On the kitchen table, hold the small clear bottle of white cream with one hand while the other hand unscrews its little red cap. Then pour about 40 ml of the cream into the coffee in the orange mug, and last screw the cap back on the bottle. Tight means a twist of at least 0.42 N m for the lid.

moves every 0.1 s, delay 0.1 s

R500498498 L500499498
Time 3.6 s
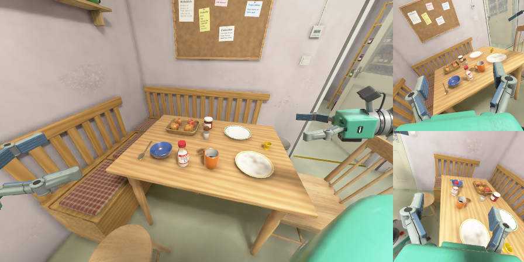C532 R575548339414529542544502590116e650554240 L435542301550507586585516449116e355511194 E469532

E508510
E528534
L499498499 E551562
E566580
E562575
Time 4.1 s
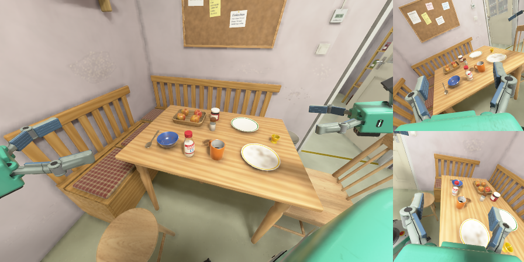C540 R588546331419529552555502584116e650551223 L443539310560507580578516440116e351509212 E475540

E543552
hold
R499498499 L499499498
hold
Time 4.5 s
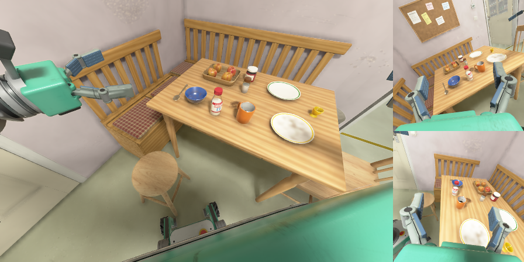C552 R603542316430529565568502573116e646548199 L458536321573507568566516427116e350505241 E485552

hold
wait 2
B500499501
B497492504
B492479509
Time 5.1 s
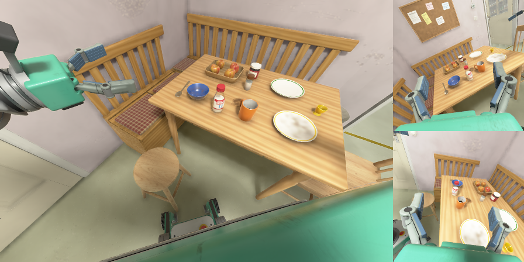C553 R604542315430529566569502572116e646547198 L459536321574507567566516426116e350505243 E486553

B486463514
B481451519
B479444523
B478441524
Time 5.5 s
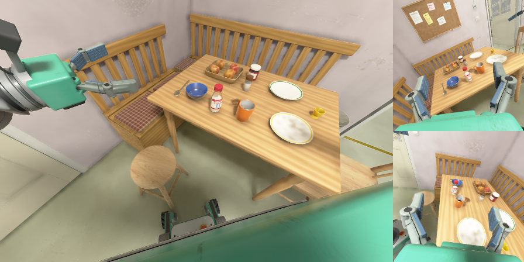C553 R606541315431529566569502572116e652548199 L460536321574507567566516426116e358503243 E486553

B479444523
B481452521
B485463517
B490476511
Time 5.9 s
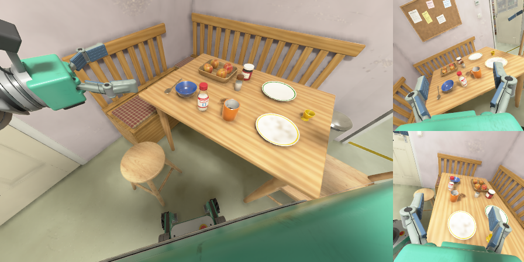C553 R604543315430529566569503572116e644547198 L459535321574508567566517426116e349505243 E486553

hold
hold
hold
hold
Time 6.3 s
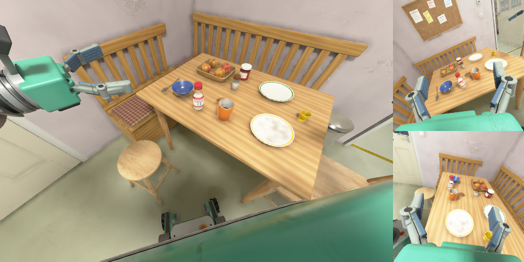C553 R602542315430529566569502572116e643547197 L456535320573507568566516427116e346507240 E486553

hold
hold
hold
hold
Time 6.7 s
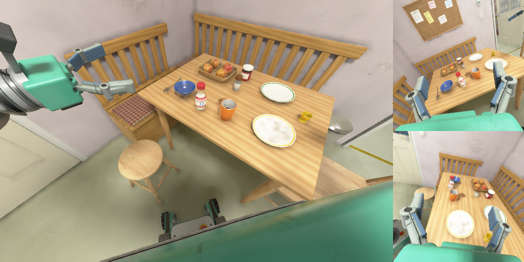C553 R604542315431529566569502572116e646547198 L458536321574507567566516426116e350505242 E486553

hold
hold
hold
R494501511499500497460 L499505503500499500482
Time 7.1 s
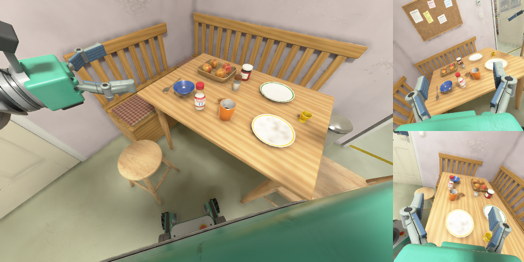C553 R604542315430529566569502572116e645547198 L458536321574507567566516426116e350505242 E486553

R489504524499499495460 L500511509499499500500
R482508536498498492460 L501517514498499500500
R478510541498498491500e525472549 L502520517498498499500
R472511542497498489460 L502521517498497499500
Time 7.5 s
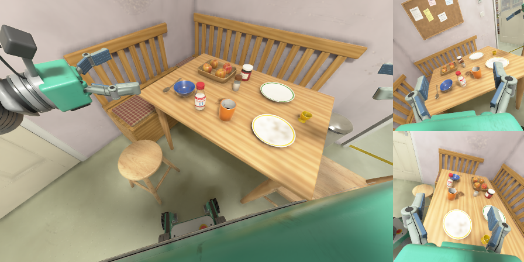C553 R599545326432536564568498574094e654538212 L459541325573508568567515427112e351508249 E486553

R468511542497498488481 L503523517498497499500
R466512542497498487500 L503523518498497500500
R466511542498497488500 L504523518498498500500
R467511543497497488500 L505522517498498500500
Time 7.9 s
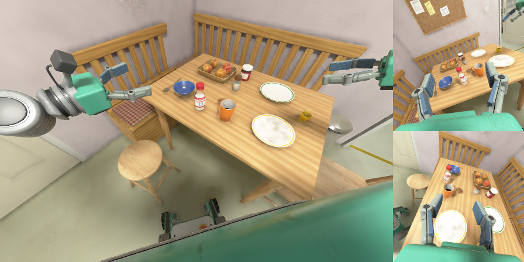C553 R587551343437550559564491576062e660526240 L461551333570510571570512429098e355513258 E486553

R467511543497497487500 L506522517498497499500
R466511542496496487500 L507522517498497499500
R464511541496496486500 L508522517498497499500
R463510539496495486500 L509521518498497500500e516510523
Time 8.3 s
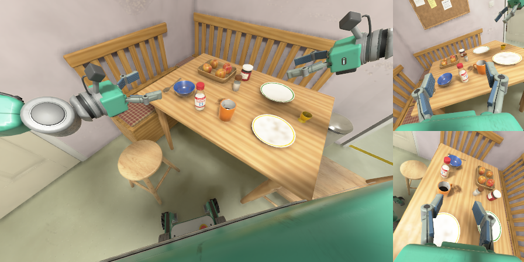C553 R573556361443564552557485581062e657534273 L464561340568511573572509431098e360518267 E486553

R461510537496495485500e466530581 L509521517498497500500e518509523
R459510535495494485500e458521577 L510521517498498499500e518511523
R457509534495494484500e451513571 L510520517498498499500e517513521
R455511531494493484500e446509566 L511521516498497499500e517514521
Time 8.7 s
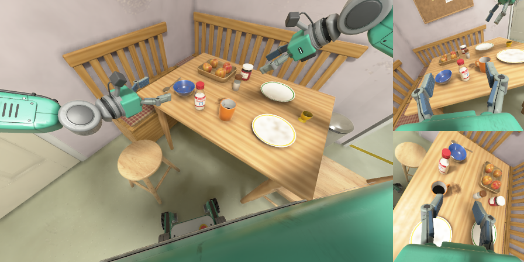C553 R557561376453578543546480587062e641543304 L468570348565513575574507434098e366522276 E486553

R454510528493492484500e441503559 L512521516498497500500e520514521
R454508524493492484500e438498552 L513519516499497500500e520514520
R454508520492491484500e436494545 L513519516498498499500e521515519
R453508516492491485500e434492539 L514520515498498499500e521516518
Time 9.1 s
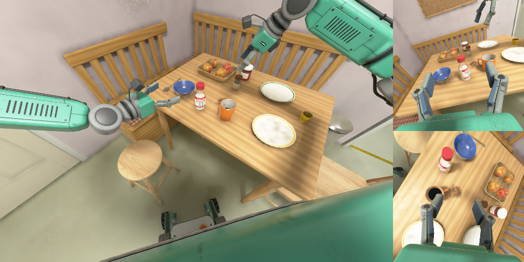C553 R541565387466589531533480592062e623544321 L473577354563514576577505436098e372526281 E486553

R453507512492491485500e433490532 L515519516498497499500
R453506507491490486500e432488526 L516519516498497500500
R453505503491490486500e430488520 L516518515498497500500
R456503499491491488500 L515515514
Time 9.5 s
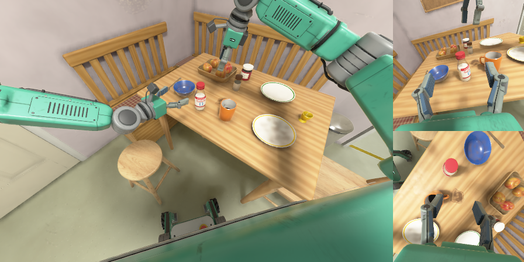C553 R522569392483597515517487598062e596539334 L479586361560516578579502439098e381532288 E486553

R460502495492492489500 L514514512499498499500
R469501494494493491500 L511511509499498499500
R476500494495495494500e462489500 L509508506
R487500495497497497500e477490500 L505503503
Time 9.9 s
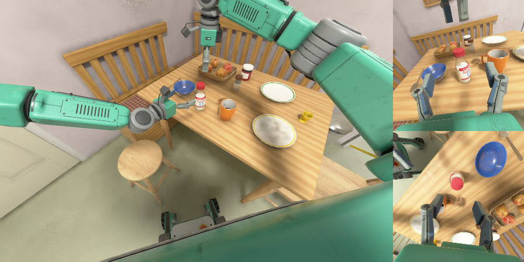C553 R506571391497600502504498600062e573534338 L485593367558517579580500441098e389538293 E486553

Re491495499
hold
R501498499
hold
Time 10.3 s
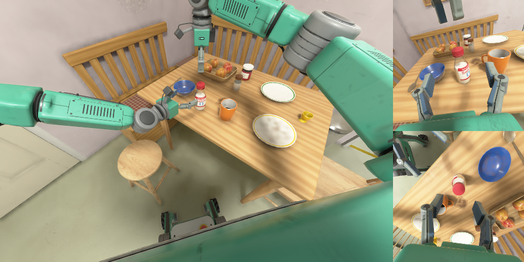C553 R503571391500600499501501600062e568531338 L487594368558517580581500441098e391538294 E486553

hold
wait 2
R501498498 L500498499
L500497498
hold
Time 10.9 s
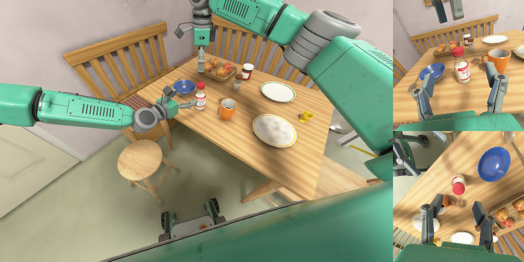C553 R503570391500600500501500600062e568531338 L487593368558517580581500441098e391538294 E486553

hold
hold
R500498498 L505508506
L511518513500499500500
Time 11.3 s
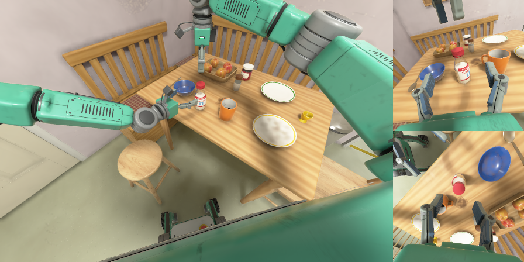C553 R503570391500600500501500600062e568531338 L487593368558517580581500441098e391539294 E486553

L516528520
L519531524
L522532528499500500500
L524530530
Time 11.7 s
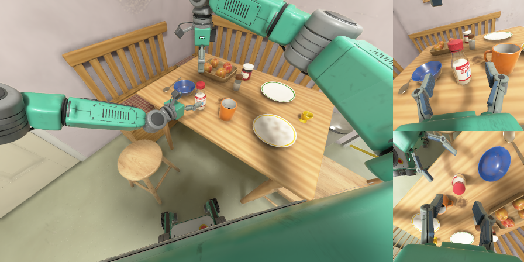C553 R503570391500600500501500600062e568531338 L492603376557517580581500442098e399548296 E486553

L522523530e542528505
L520515527500499500500e538523502
L516507522e532517501
L511505515
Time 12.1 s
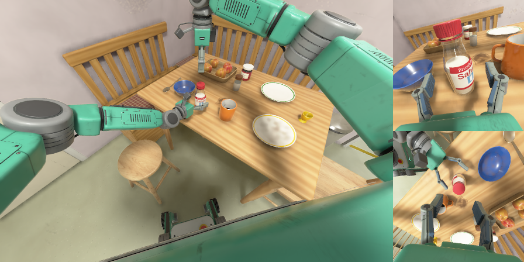C553 R503571390500600500501500600062e568531338 L502614388558518580581500442098e414560298 E486553

L505501508
hold
hold
hold
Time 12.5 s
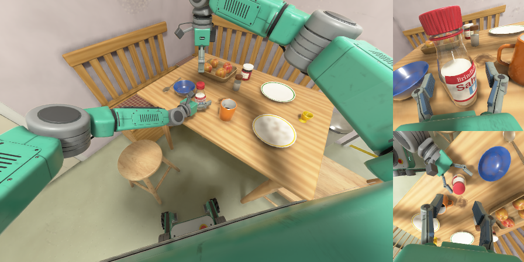C553 R503571390500600499501501600062e568531338 L505616392557518580581500442098e420563298 E486553

hold
hold
L499497498
L500496498
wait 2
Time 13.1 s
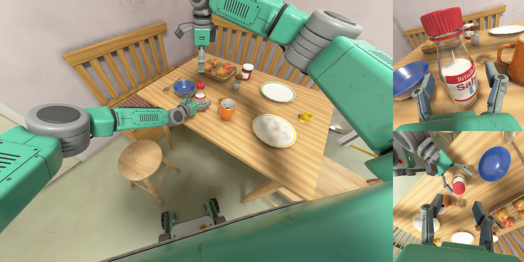C553 R503571390500600500501500600062e568531338 L505616392557518580582500442098e420563298 E486553

hold
R499510499 L499498498500500500460
R500523499 L499498498500500500460
R500534499e501521501 L499498499500500500460
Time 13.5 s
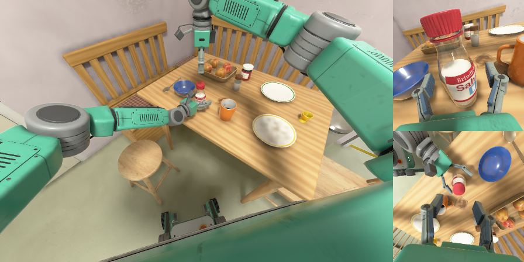C553 R503573391500600500501500600062e568532338 L505616392557518580582500442098e420563299 E486553

R500536499501500500500e501523500
R500533498e500520500
R500529498e498517500 L500498498500500500460
R500521499
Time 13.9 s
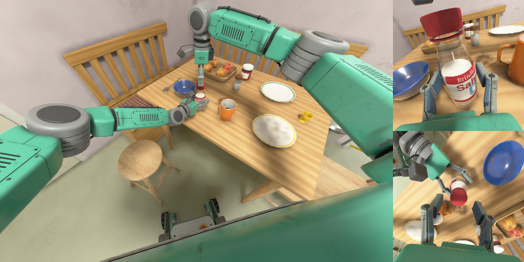C553 R503589391500600500501500600062e570541338 L505616392557518580581500442055e420563298 E486553

R500516499 L499497498501500500493
R500507498
L499497498500500500492
R499498498
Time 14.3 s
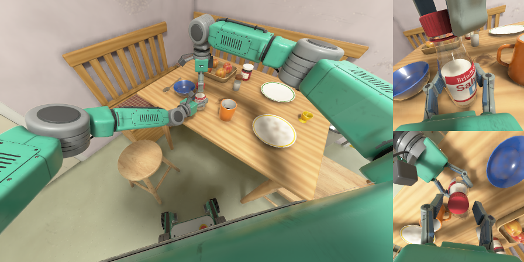C553 R503594391500600500501500600062e570543338 L505616392557518580581500442055e420563298 E486553

hold
hold
hold
hold
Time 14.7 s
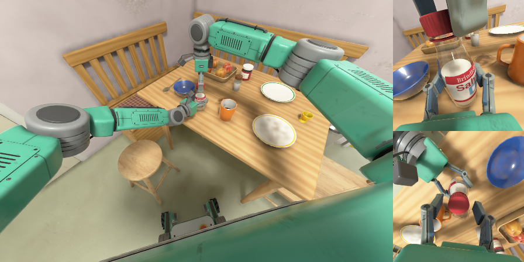C553 R503594391500600500501500600062e570544338 L505616392557518580581500442055e420563298 E486553

R499497498
hold
hold
hold
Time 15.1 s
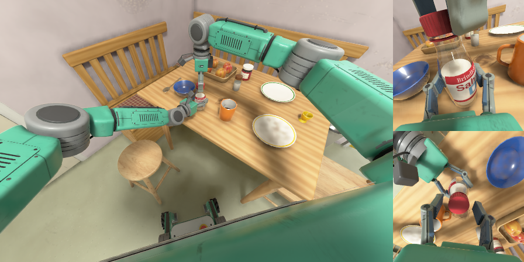C553 R503594390500600500501500600062e570543338 L505616392557518580581500442055e420563298 E486553

R499498498500500500460
R498498498500500500460
R498498498500500500460
hold
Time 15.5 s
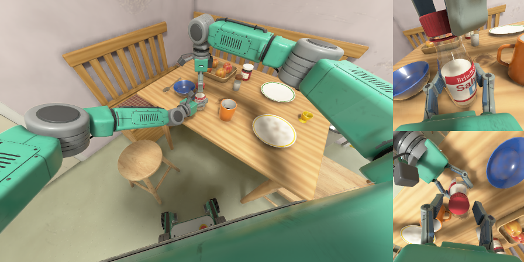C553 R503594390500600500501500600062e570543338 L505616392557518580581500442055e420563298 E486553

hold
R500498499500500500460
R500498498500500500490
R500498498500500500490
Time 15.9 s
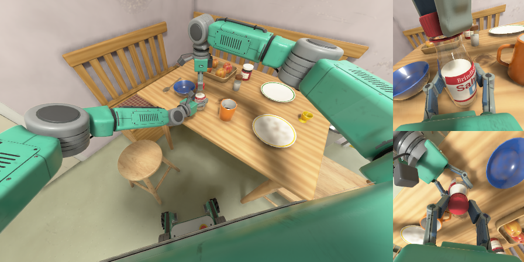C553 R503594390500600500501500600039e570543338 L505616392557518580581500442055e420563298 E486553

R500498498501500500490
hold
hold
R500498499500492499500
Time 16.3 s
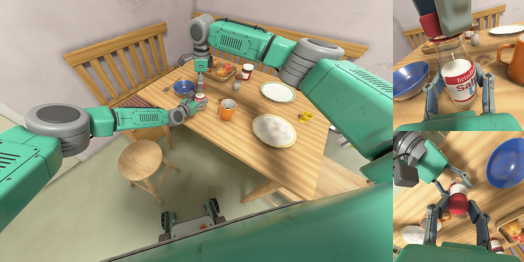C553 R503594390500600501501499600039e570543338 L505616392557518580581500442055e420563298 E486553

R500498499500482499500
R500498498500468499500e495500500
R500498498500457500500
R500498498500448500500e497501500
